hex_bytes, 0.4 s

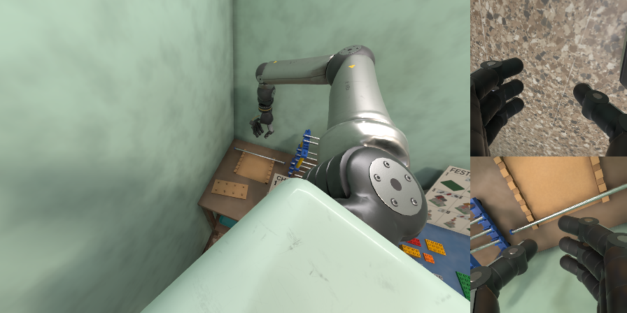R 148 582 612, 7 100 -6, -73 9 67, 21, tips 0 -20 145, 23 18 147, 0 18 147, -23 18 146. L -76 1091 -469, 2 91 -41, 25 39 89, 50, tips 0 34 145, 23 -33 147, 0 -33 147, -23 -33 147. Base. Head -41 52. Camera 1616, 0 78 62, 100 0 0

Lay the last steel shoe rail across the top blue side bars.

7A186BA26793782164D668008008008008008008008008008008008008008008008008008009A9800800800800800800800800800800800800800800800800800
